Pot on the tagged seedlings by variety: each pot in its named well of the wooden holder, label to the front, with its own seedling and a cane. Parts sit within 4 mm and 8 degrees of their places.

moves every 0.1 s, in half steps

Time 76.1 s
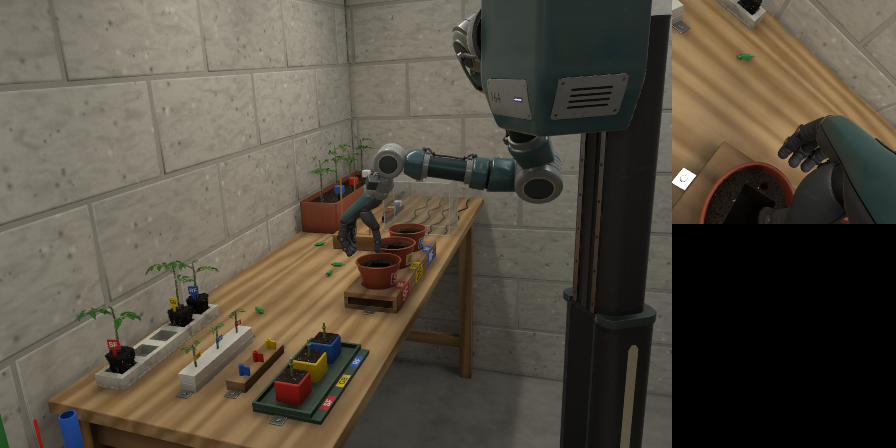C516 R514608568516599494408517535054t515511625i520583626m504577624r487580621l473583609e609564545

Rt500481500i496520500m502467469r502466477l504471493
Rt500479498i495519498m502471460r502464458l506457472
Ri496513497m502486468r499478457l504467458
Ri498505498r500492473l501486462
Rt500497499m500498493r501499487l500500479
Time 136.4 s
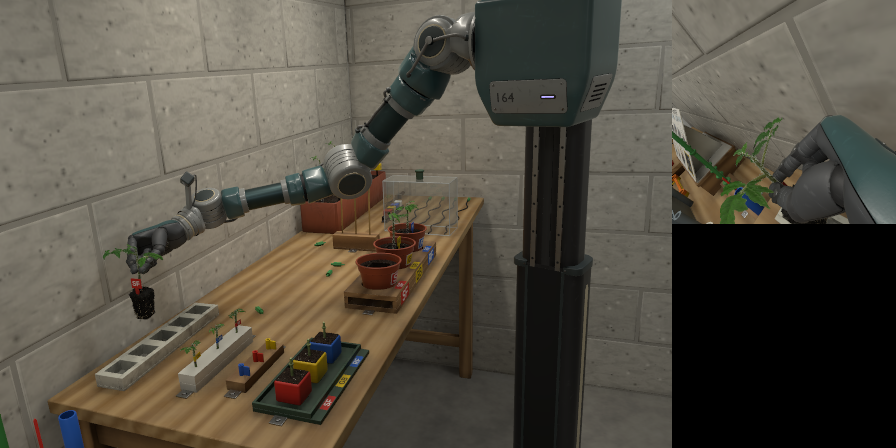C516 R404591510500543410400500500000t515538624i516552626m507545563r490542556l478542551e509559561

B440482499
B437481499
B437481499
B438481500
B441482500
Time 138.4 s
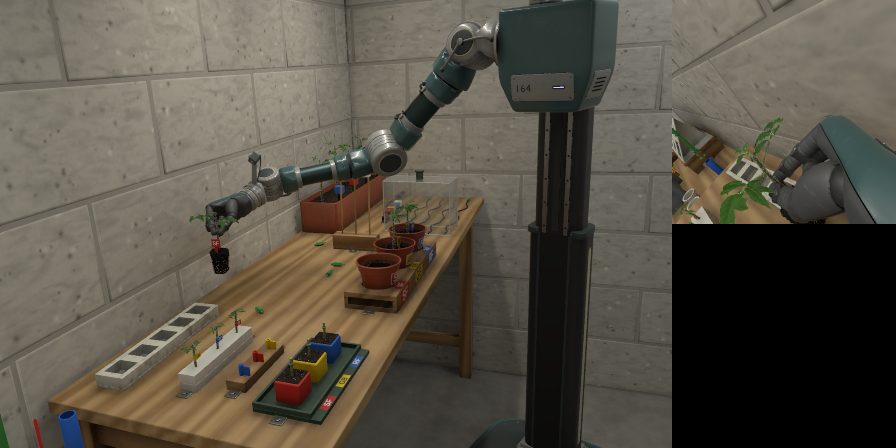C516 R430591565500543410400500500000t515538624i516552626m507545563r490542556l478542551e535559618

R526492502500494500500
R543486503500486500500
R560482505500480500500
R573478505500472500500
R579476503500466500500
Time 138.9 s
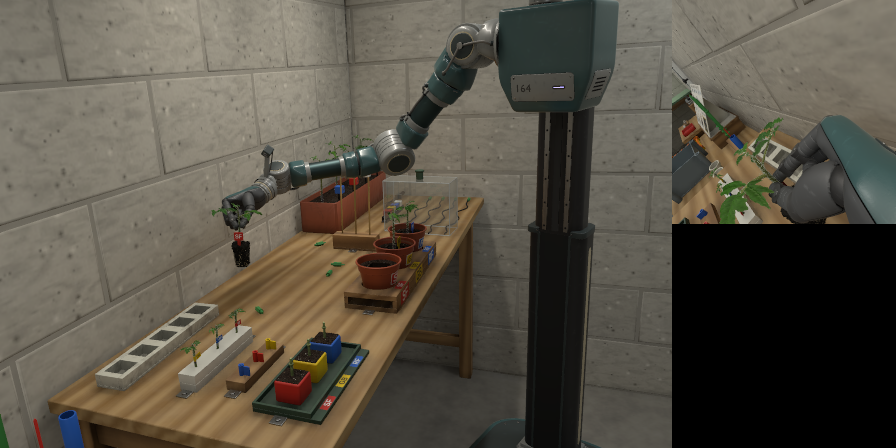C516 R444588566516543411401501483000t515538624i516552626m507545563r490542556l478542551e541560626

R576476504499464502500
R574480503500464500500
R571484501498464499500
R567484499498464499500t502508498r499501499
R565486499500462500500
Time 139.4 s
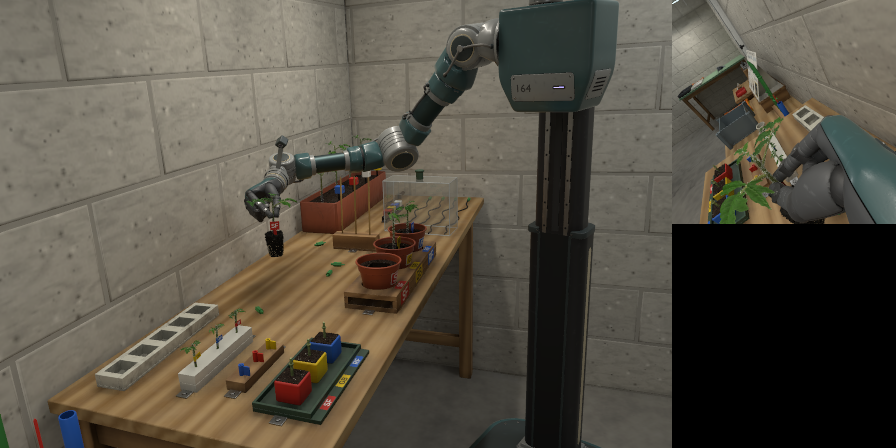C516 R464583567544543421412501452000t515538624i516552626m507545563r490543556l478542551e545559632

R566488497500462500500
R564492496500464500500
R564492496500464500500
R565494494500464500500
R565496494500464500500
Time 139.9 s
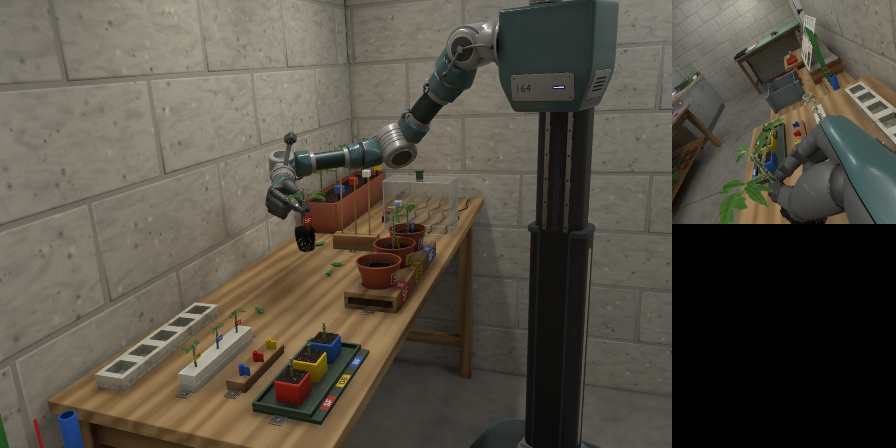C516 R482582566568543440433501426000t515538624i516552626m507545563r490543556l478542551e544557634

R568498493500464500500e493492505
R569500491500466500500
R571500490498466499500
R574500490498464499500
R579500490500464500500
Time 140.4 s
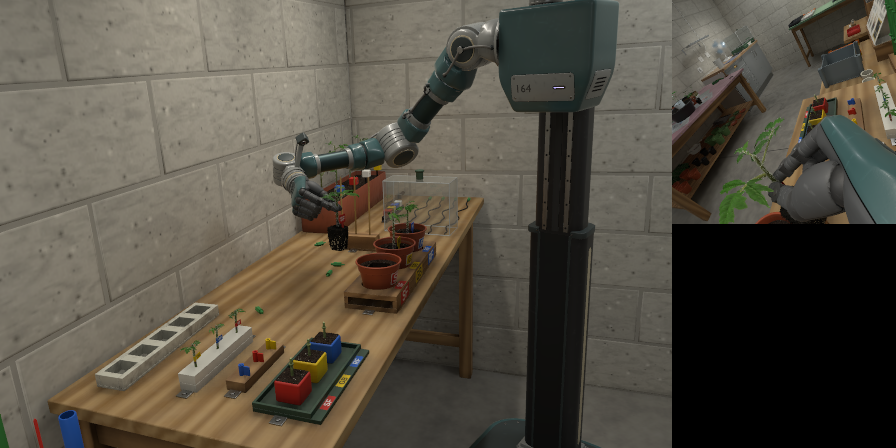C516 R501582565584542465461500408000t515538624i516552626m507545563r490543556l478542551e544557635

R583502489500466500500
R585504490500466500500
R580510490500470500500
R559524493500480500500
R538538496501490498500
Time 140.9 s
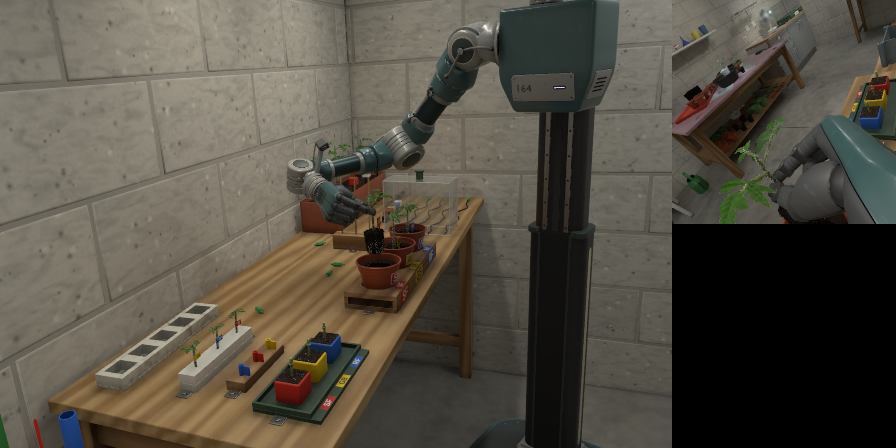C516 R520586564590542487485501401000t515538624i516552626m507545563r490543556l478542551e548559636

R516536499
R506526501
R503514499
hold
hold
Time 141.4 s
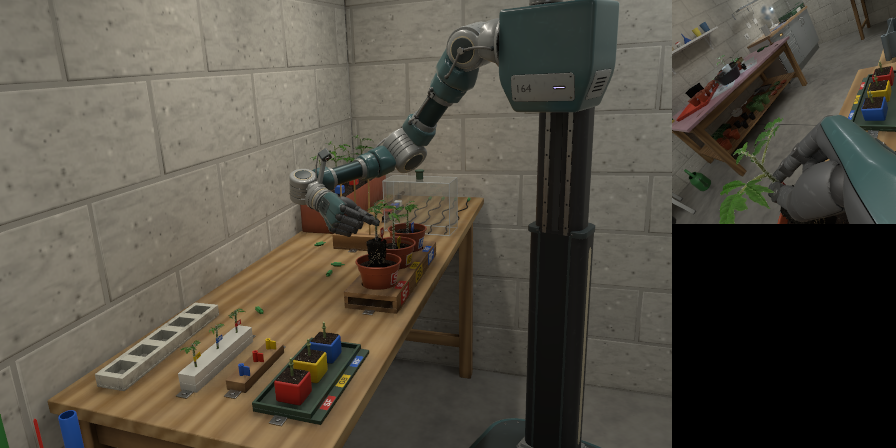C516 R521591563590541488486501401000t515538624i516552626m507545563r490543556l478542551e549560634

hold
R503506504499502502500
R505516504
R505526504
R504534502
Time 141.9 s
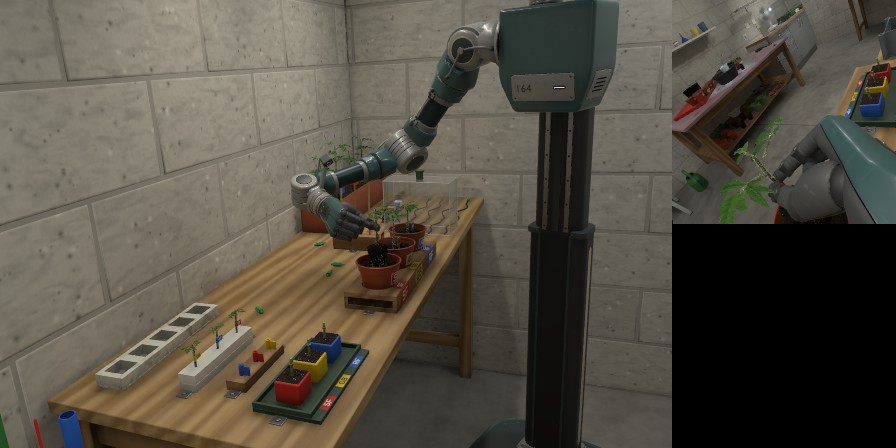C516 R521595564590542487485500401000t515538624i516552626m507545563r490543556l478542551e550561634

R502540501501500503500
R502542501
R503536499
R504528500
R504520500
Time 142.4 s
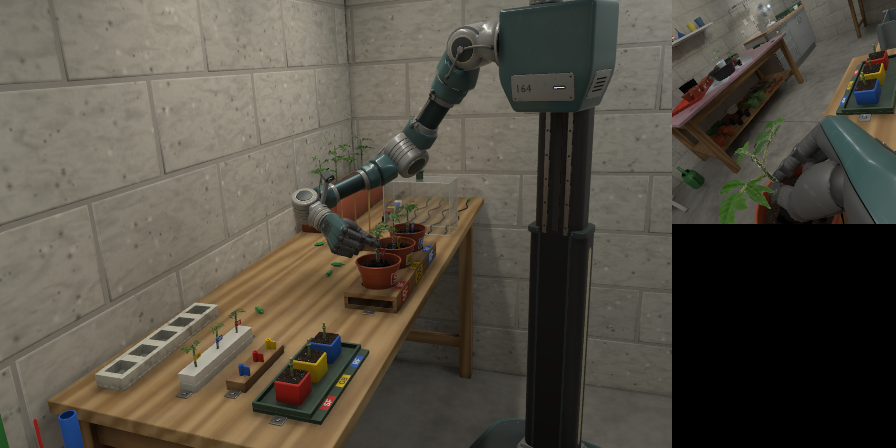C516 R522605564590542487485501401000t516538624i516552626m507545563r490543556l478542551e550563630

R502516501
hold
hold
hold
Rt501504499i501496499
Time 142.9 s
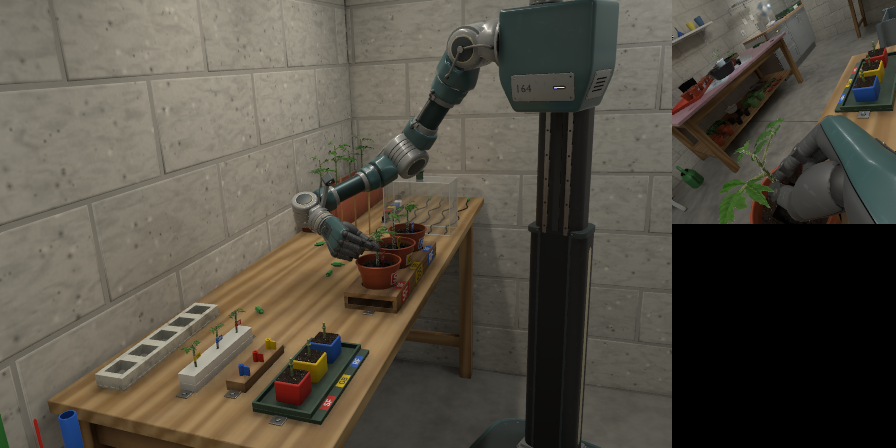C516 R521607564590543487485501401000t516538624i516552626m507545563r490543556l478542551e550564629

Rt501500500i500499500
R503500499t500499500i500501500
Rt500498500i500501500
Rt500498500i499504500
Rt500498499i498508501
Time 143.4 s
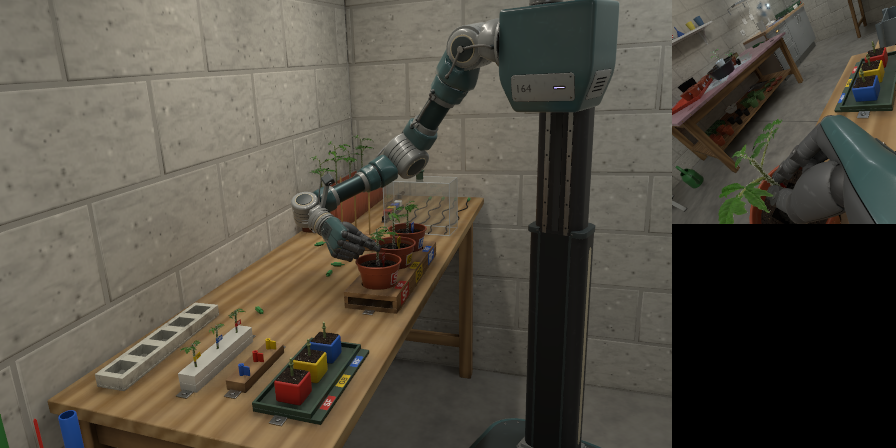C516 R521607564590543487485501401000t515534625i516552626m507545563r490543556l478542551e550564629

Rt500493499i498515499m500499504r500499504l500499502
Rt500493500i498513499m500500506l501498505
Rt500497500i499507498r500498507l500499504
Ri500502500m500499506
R497498501t500501500r500501503l500500502
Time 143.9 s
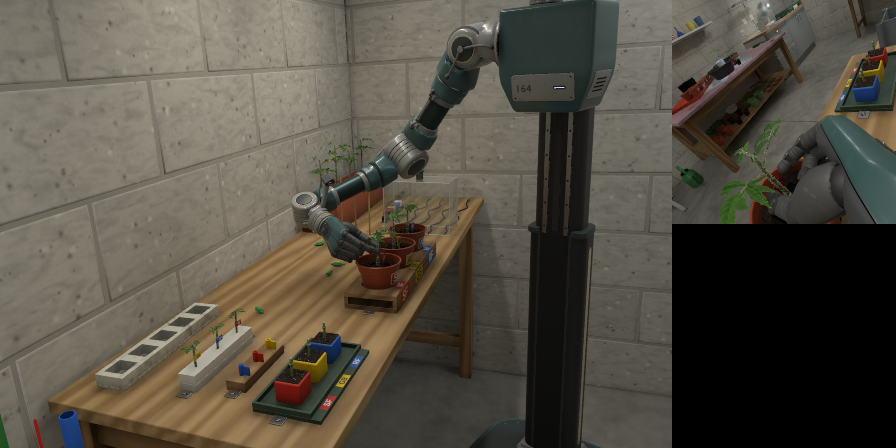C516 R521607564590543487485501401010t515529624i515565625m507544571r490540563l478540556e550564629

R488498503i500499500m500499504r500500502
R476498504r500500502
R466496506l501500502
R459490507r500500502
R454480507
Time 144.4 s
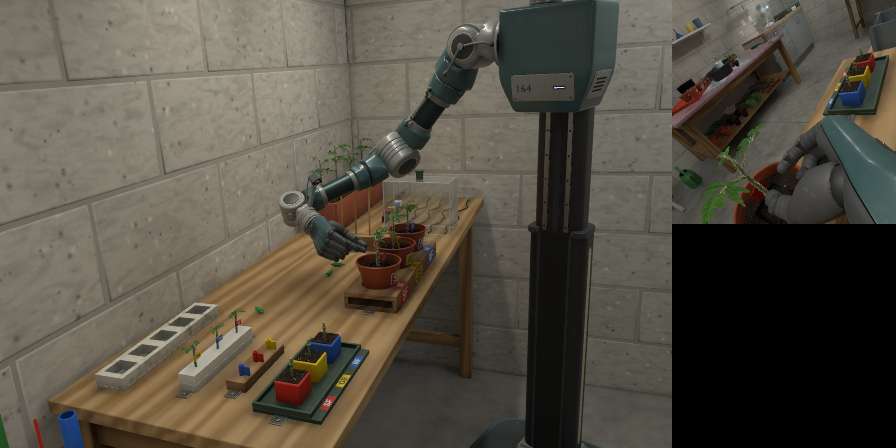C516 R512606565590542487485501401009t515529624i515564625m507544574r490541566l479540559e544562625

R459476507l500499501
R471478506
R488486503
R497492501
hold
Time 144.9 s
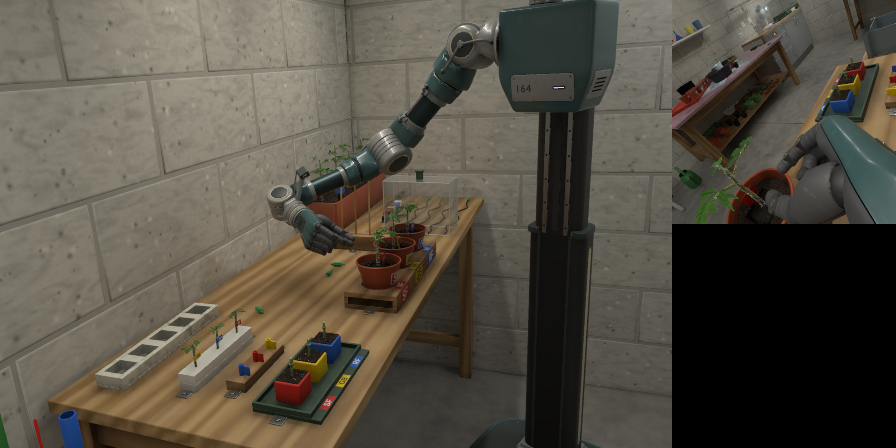C516 R506602566590543487485501401009t515529624i515564625m507544574r490541566l478539559e538559623

hold
hold
R504490500
R505476498
R507454499
R510432498
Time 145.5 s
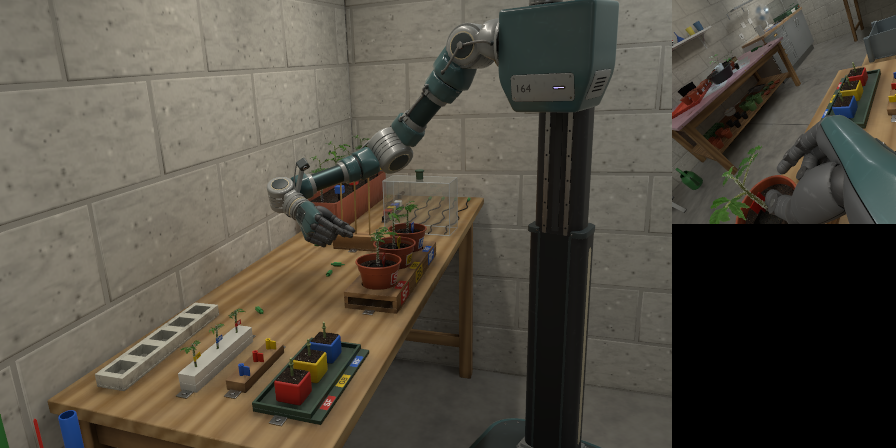C516 R507595566589543487485501401009t515529624i515564625m507544574r490541566l478539559e539558626

R512412499e502482537
R512398499e493466546
R512392497e488456548
R511394496e488462539
R511408496e490474524
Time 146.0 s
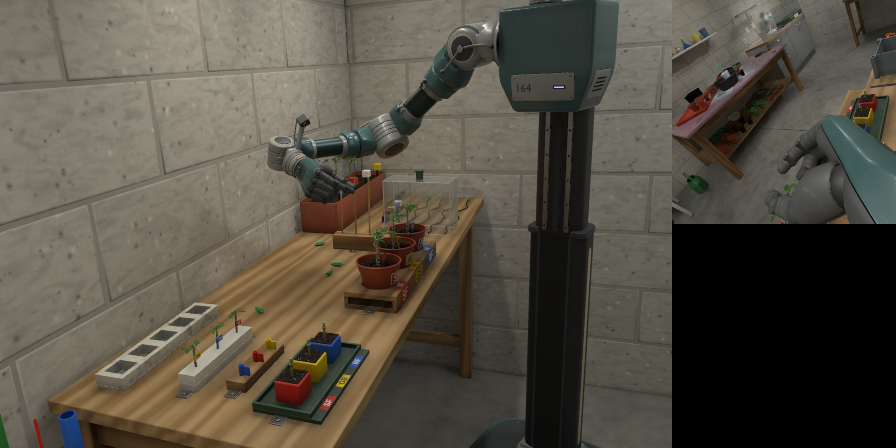C516 R509568566589543487485501401009t515529624i515564625m507544574r490541566l478539559e538550637

R511424496e492480516
R509448500
R506468501
R504484500
hold
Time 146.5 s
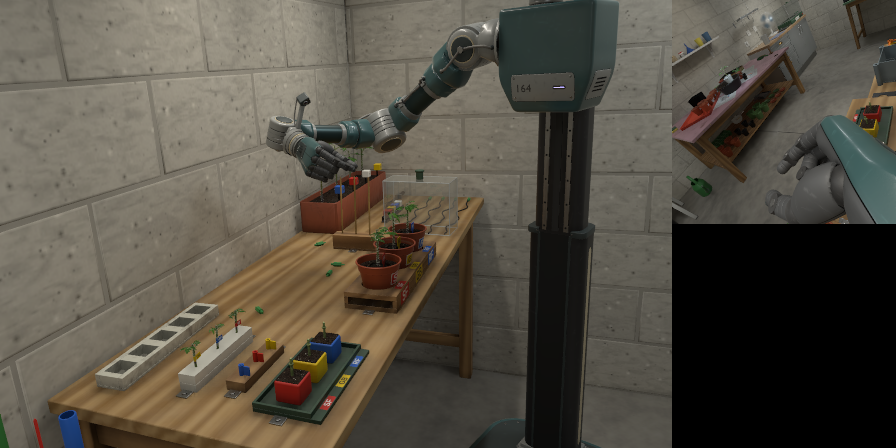C516 R509558565589543486485501401009t515529624i515564625m507544574r490541566l478539559e537547640

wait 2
Rt500499501i500502501
Rt500491502i499512502
Rt500476502i499527501
Rt500467500i499532499
Rt500469497i501528496
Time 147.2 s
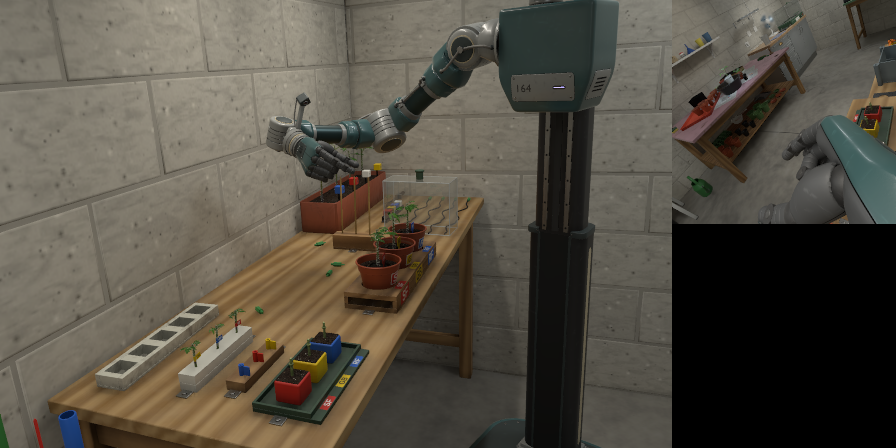C516 R509558565589543486485501401044t515507627i514590627m507544574r490541566l478539559e537547640

Rt500480496
hold
hold
hold
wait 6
B500501498
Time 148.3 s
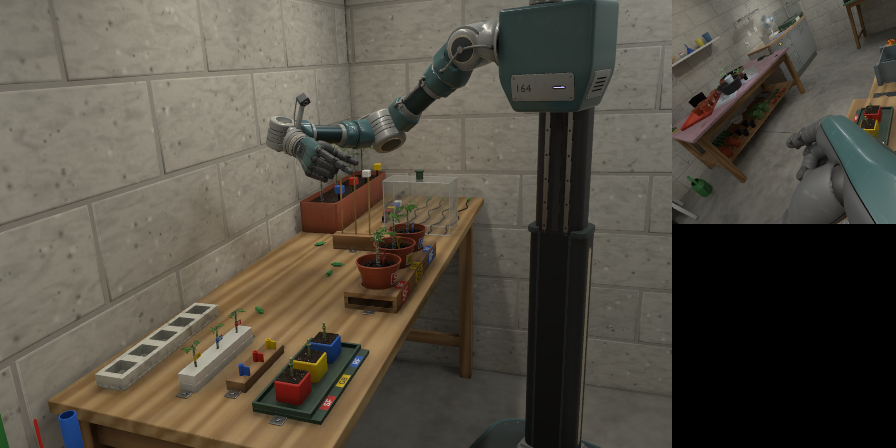C516 R509558565589543486485501401070t515487623i515601625m507544574r490541566l478539559e537547640

B499502493
B498505485
B497509476
B496512467
B495514459
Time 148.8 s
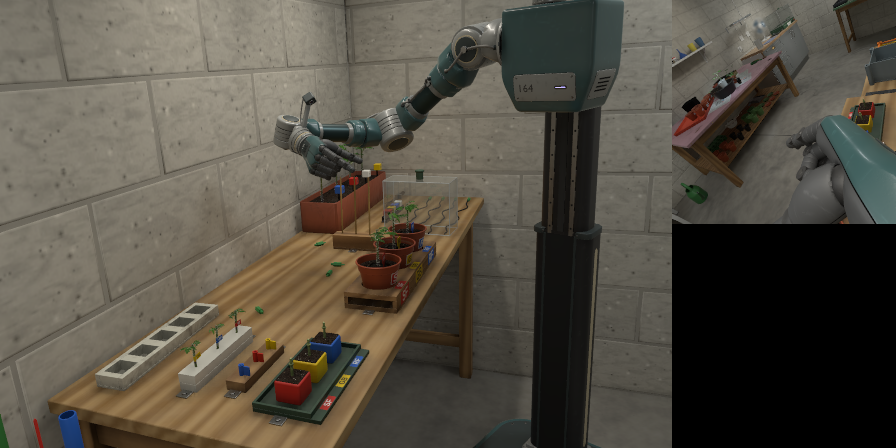C516 R512558572588543480478501402070t515487623i515601625m507544574r490541566l478539559e545547645

B494517452
B493519445
B493521439
B492523434
B492525429
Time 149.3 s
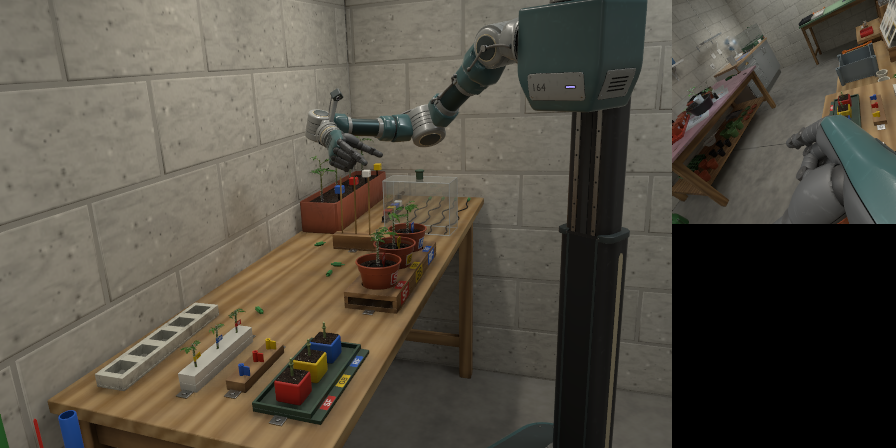C516 R524558592582543462458501409070t515487623i515601625m507544574r490541566l478539559e571547656

B491527425
B491528421
B491529419
B492529418
B491529418
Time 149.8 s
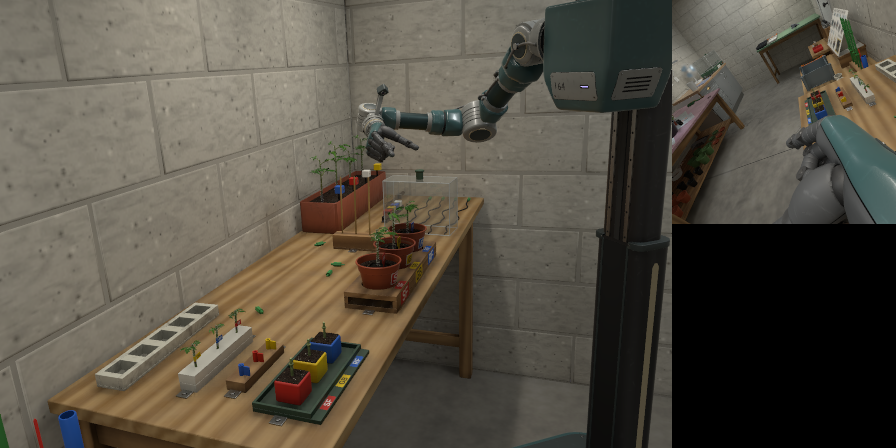C516 R547558614567543440433501426070t515487623i515601625m507544574r490541566l478539559e611547661

B491529418
B491528419
B492527422
B492526425
B492525429
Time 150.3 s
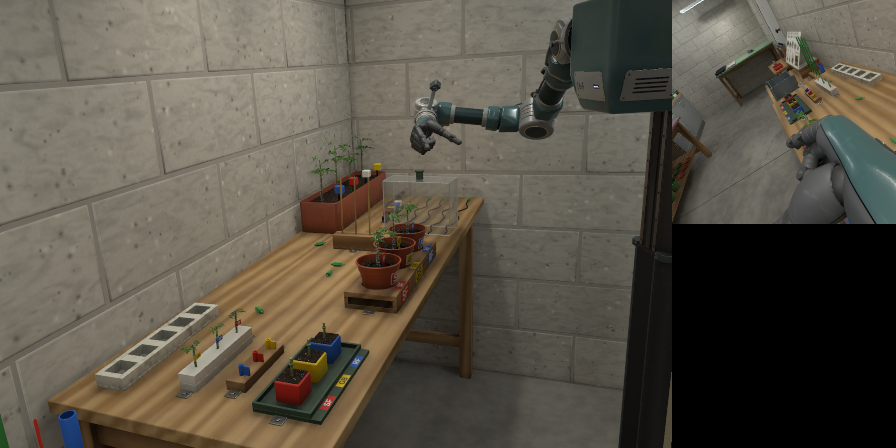C516 R575558629546543422414501449070t515487623i515601625m507544574r490541566l478539559e650547655

B492523434
B493521439
B493519445
B494517452
B495514461
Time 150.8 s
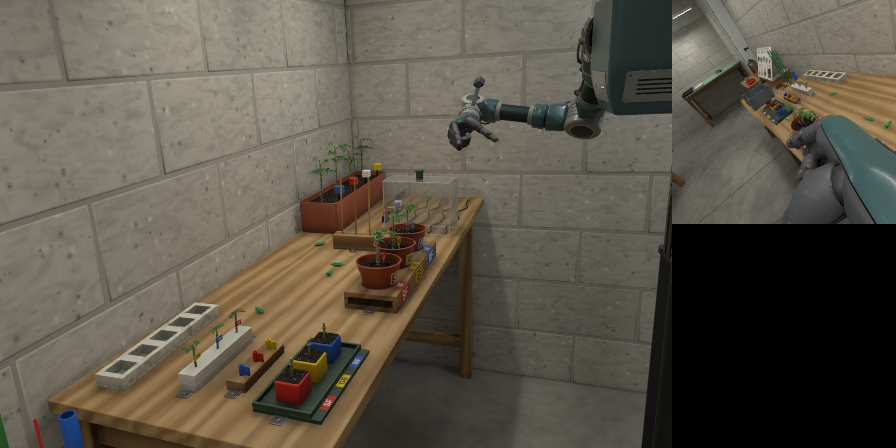C516 R599558634528543414405501470070t515487623i515601625m507544574r490541566l478539559e678547643

B496511468
B497508476
B498505484
hold
hold
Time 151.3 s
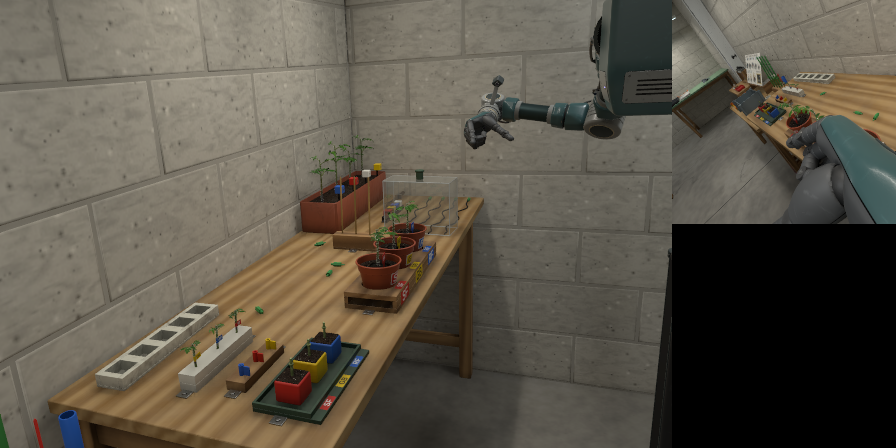C516 R607558635521543412403501477070t515487623i515601625m507544574r490541566l478539559e687547637

hold
hold
hold
hold
hold
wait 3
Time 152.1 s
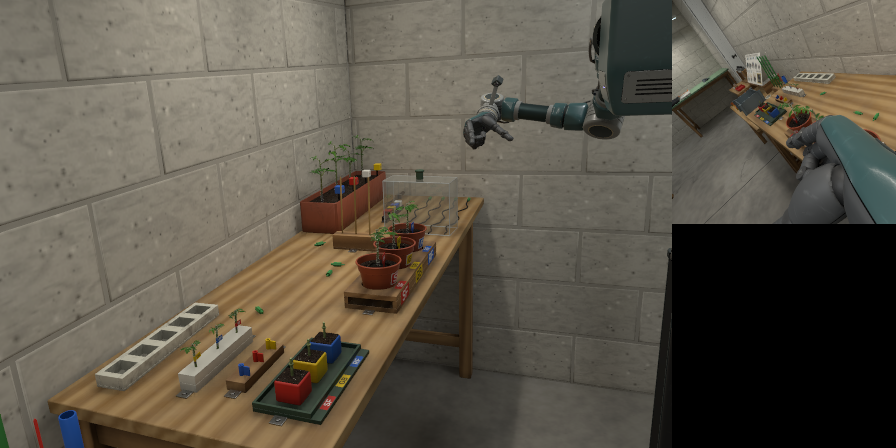C516 R607558635521543412403501477070t515487623i515601625m507544574r490541566l478539559e686547637

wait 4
R502500496
R502508496e499510502
R502522496e499524502
R501536498e499536502
R501546498e498544499
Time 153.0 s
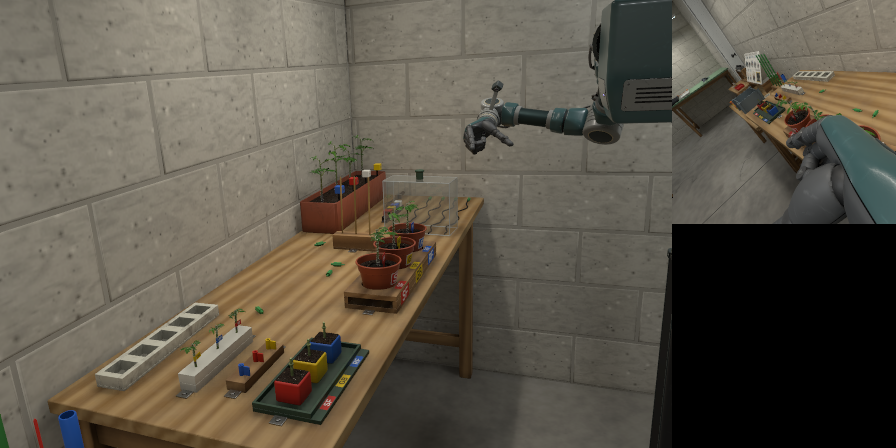C516 R607563635521543412403501477070t515487623i515601625m507544574r490541566l478539559e686552637

R502554496e496548498
R502548496e498544499
R502542496e499540502
R501538498e499540502
R502538496e499542502
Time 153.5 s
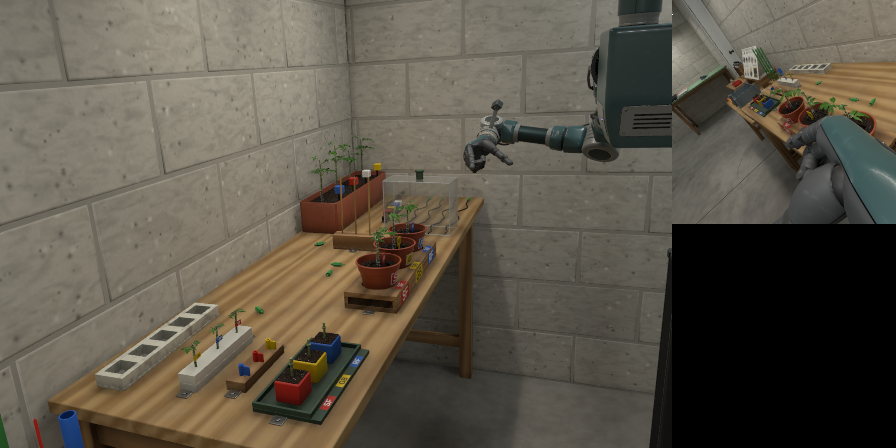C516 R607576635521543412403501477070t515487623i515601625m507544574r490541566l478539559e686564637

R502540496e499542502
R502542496e497542501
R501542498e497540501
R501538498e499540502
R501538498e499542502
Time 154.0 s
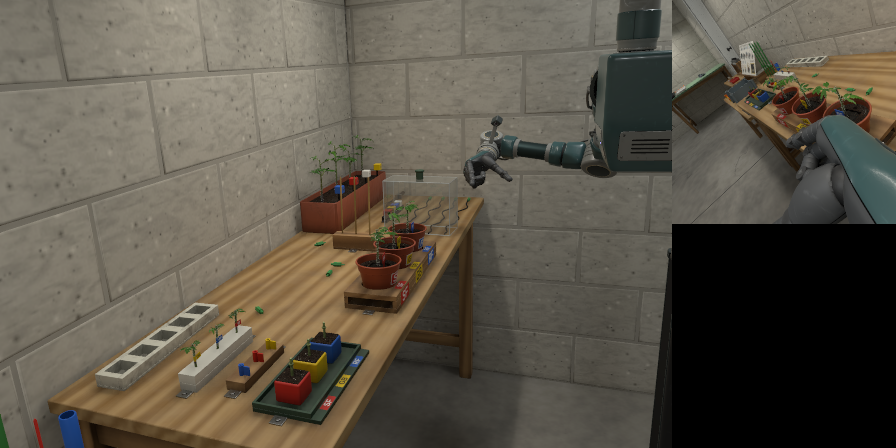C516 R607587635521543412403501477070t515487623i515601625m507544574r490541566l478539559e686575637

R502534496e499540502
R502524496e501532503
hold
hold
hold
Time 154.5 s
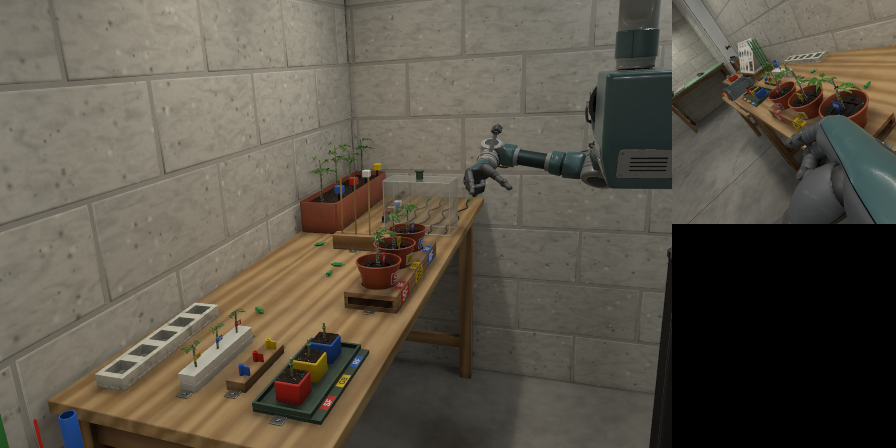C516 R607593635521543412403501477070t515487623i515601625m507544574r490541566l478539559e687582637

hold
hold
hold
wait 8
R491496500505500503500t500510501i500496500
R480490504512498508500t500516501i500491500
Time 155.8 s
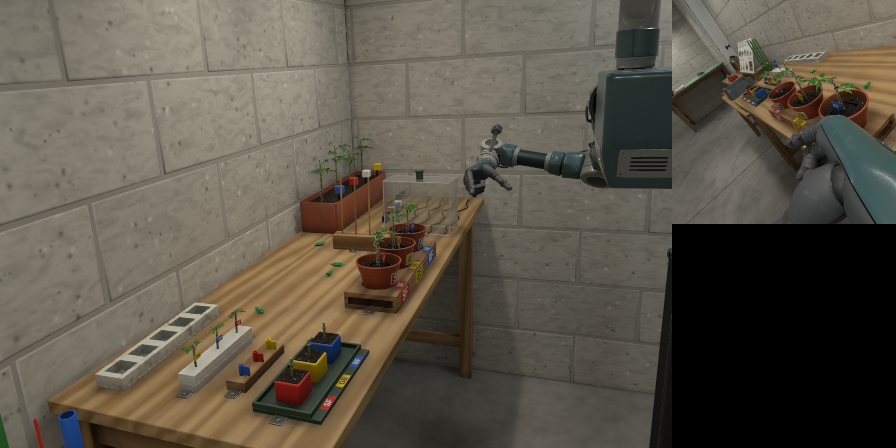C516 R606593635521544413403500477067t515490623i515599626m507544574r490541566l478539559e686581637

R469484509520496514500t500515499i500491500
R461482512526496519500t500512493i500494498
R459480511530496521500t501513484i500493490
R463480508531496522500t501510485i501489483
R465482507530496521500t501510489i501490484
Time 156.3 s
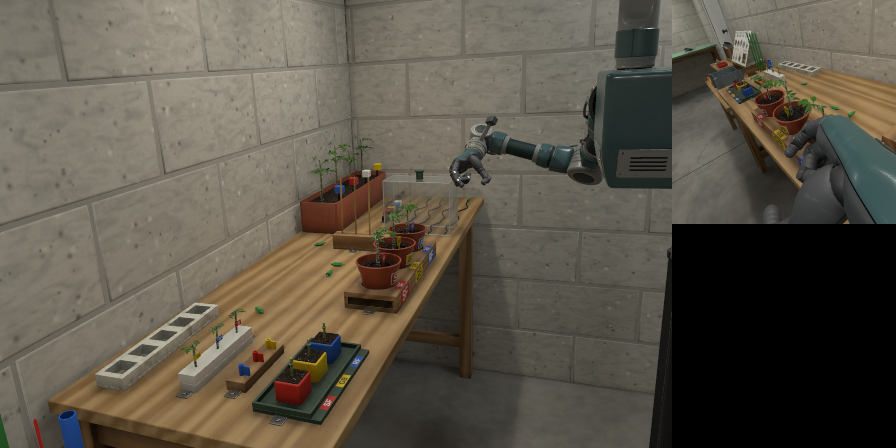C516 R596589639515566427405490472033t516514610i516582616m507544574r490541566l478539559e679579641

R467482508530496521500t501511496i501491491
R470484507530496521500t501511499i501490498
R471484506530496521500t501509500i501489500
R471484506530496521500t499498499i500499499r500500499
R471484506531496524500t499494500i500499500r500499500
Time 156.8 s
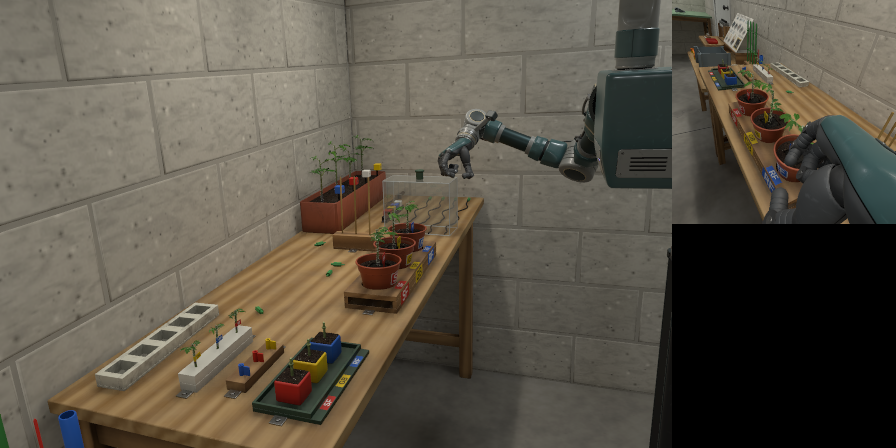C516 R586585642502586448409481463014t517527606i517568608m507544574r490541566l478539559e674577643

R473488505531496524500t500499500i500497500
R475488506530496521500
R475488506530496521500t501504500
R474488503530496521500t500501500
R474488503530496521500t500503499i500497499m500500499r500501499l501500499
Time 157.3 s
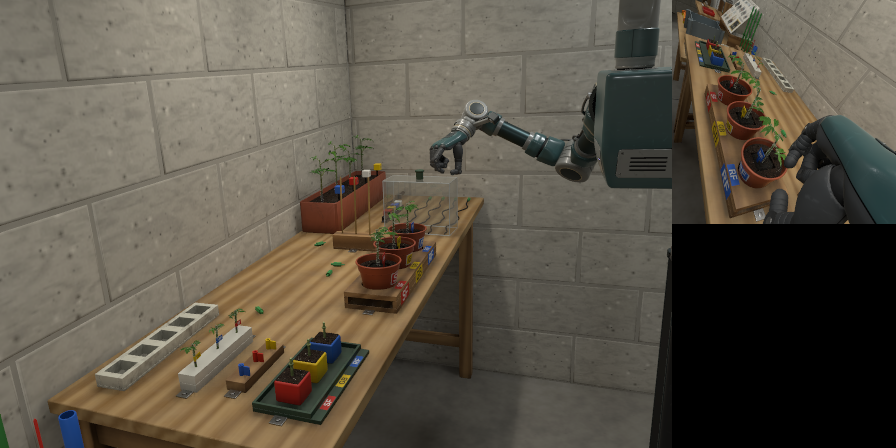C516 R578583646485595474416474453013t517526606i517565608m507544574r490540566l478539559e672577644

R474490503530496521500t500501500i500499500m499500501l501500500
R474494503531496522500i500499500m499500500
R474496503531496522500t500501500i500501500m500500501
R476496504529496523500i500501500r500500501
R477498502529494523500t500501500
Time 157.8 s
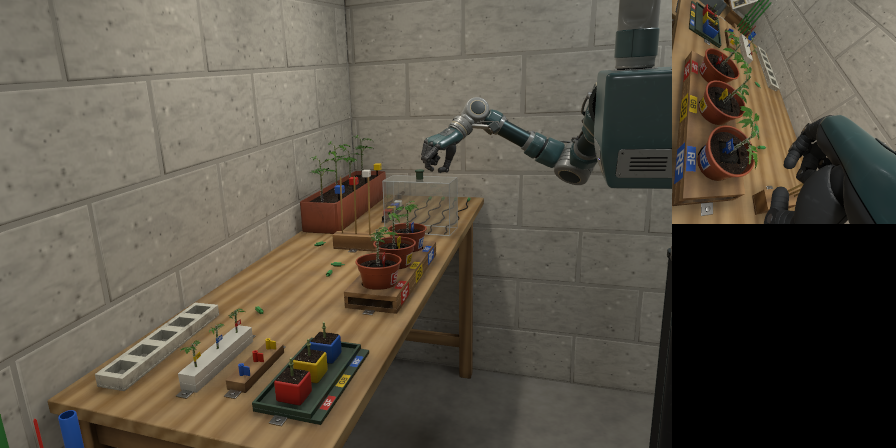C516 R570581648466594500423473442011t517528606i518564608m506543574r490541566l479539559e671579643

R475500501530494521500
R472500502530496521500
R472500502530496521500
R475504501531496522500
R472506502531496522500
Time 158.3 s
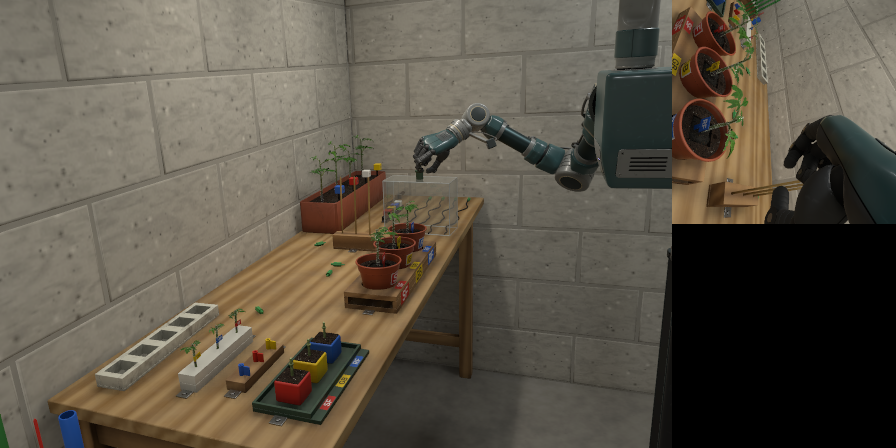C516 R561581651448582523432476431010t517529606i518565608m506544574r490541566l479539559e671584639

R472506502530496521500
R470508501529496523500
R470510503529496523500
R468512502530496521500
R467512504530496521500
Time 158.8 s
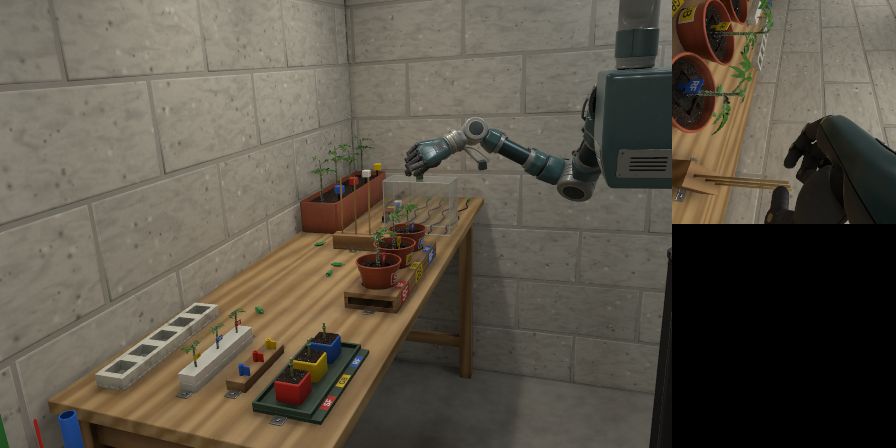C516 R552583653432561541439484422010t517529606i518565608m506544574r490541566l479539559e669590634

R465514503531496522500
R465516503531496522500
R462516504530496521500
R460518505530496521500
R457524506528496520500
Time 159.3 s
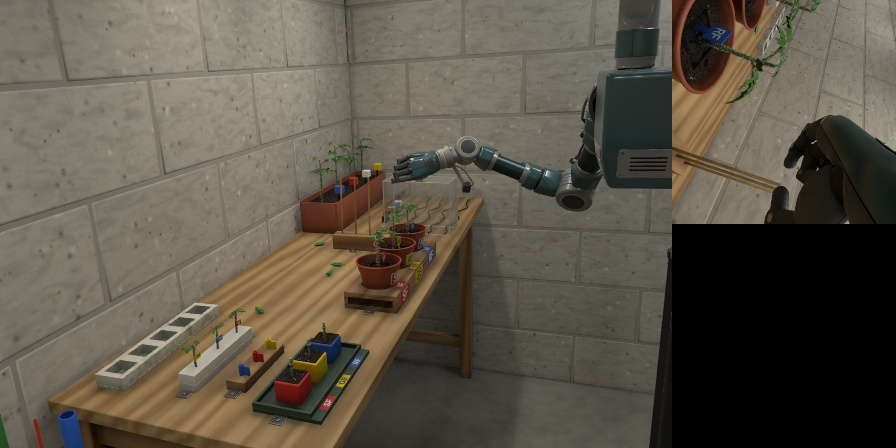C516 R541587655420533551445495417010t517529606i518565608m506544574r490541566l479539559e666595629

R456530503523496518500
R458538499514498512500
R463544498
R473538496
R485524495
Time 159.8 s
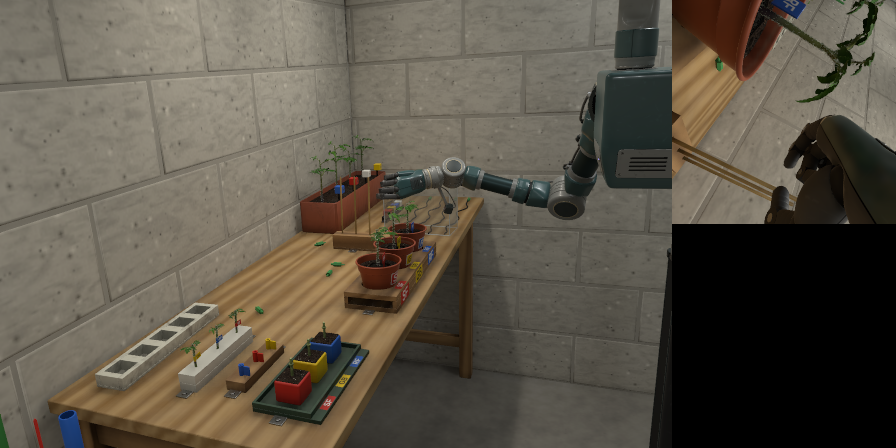C516 R530597655417520552447500415010t517529606i518565608m506544574r490541566l479539559e658599624

R495510496
R500502496
hold
hold
R492496503
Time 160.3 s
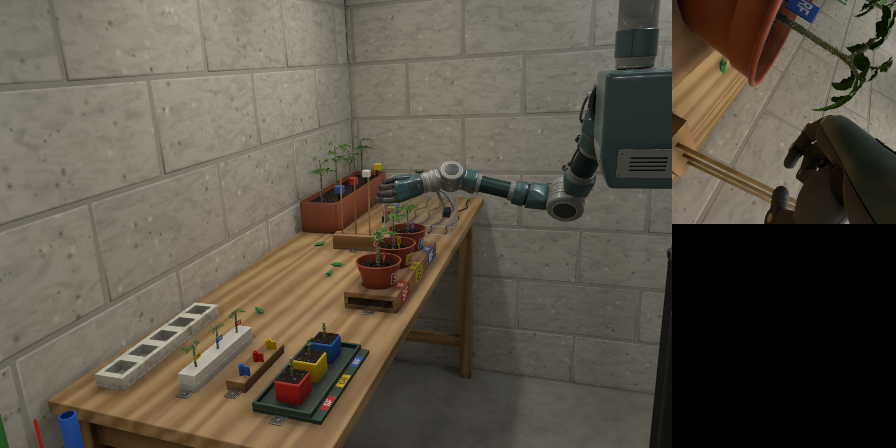C516 R529599655417520552447500415010t517529606i518565608m506544574r490541566l479539559e657599623

R480494508
R469494514501500498500
R465494516
R470494516
R479496512
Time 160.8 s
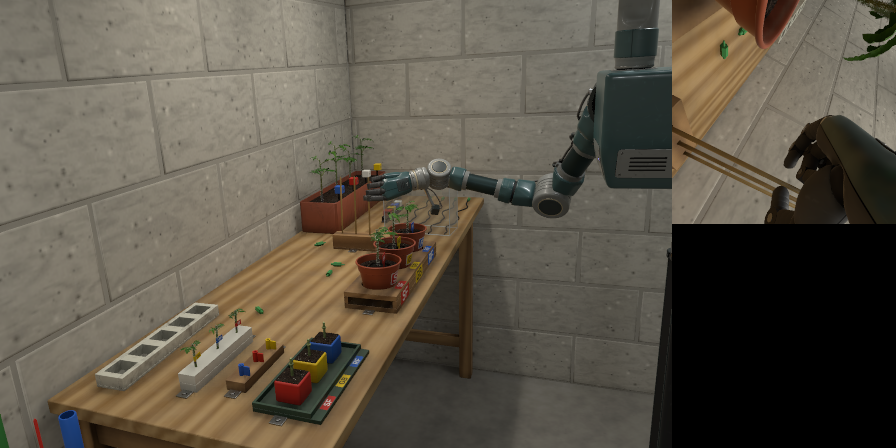C516 R521598660417521552447501415010t517529606i518565608m506544574r490541566l479539559e649597625

R489498504
hold
R502498496
hold
Rt500503500i500497500
Rt500505500i500495500
